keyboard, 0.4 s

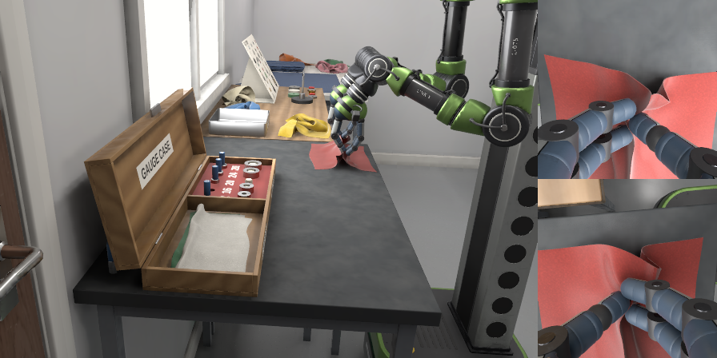R 247 409 1469, 2 100 0, 100 -2 -5, 0, tips 0 -7 146, 12 4 146, -12 5 147. L 238 409 1300, 1 100 0, -100 1 6, 0, tips 0 10 147, 12 -2 147, -12 -2 147. Base. Camera 464, 1 36 93, 100 -3 0

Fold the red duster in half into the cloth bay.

R> a3 r19 L> a3 r19
